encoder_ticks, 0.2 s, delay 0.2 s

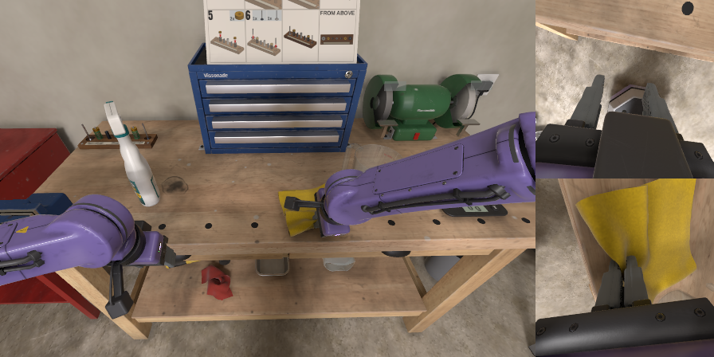R joints 151 11 25 120 -65 -29 169, 517 -128 919, 46 5 -89, 88 9 46, 8. L joints 140 72 49 142 -68 -90 96, 399 228 943, 34 1 -94, 2 -100 0, 52. Torso joints 681. Base. Head 0 42. Camera 134 0 1404, 74 0 -67, 0 -100 0
3770,2173,2328,3408,1303,1723,3969,8,3640,2862,2604,3666,1274,1021,3139,52,681,0,0,2048,2048,2526

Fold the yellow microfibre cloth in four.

3770,2174,2328,3408,1304,1722,3968,36,3640,2862,2604,3666,1274,1021,3139,52,681,0,0,2048,2048,2528
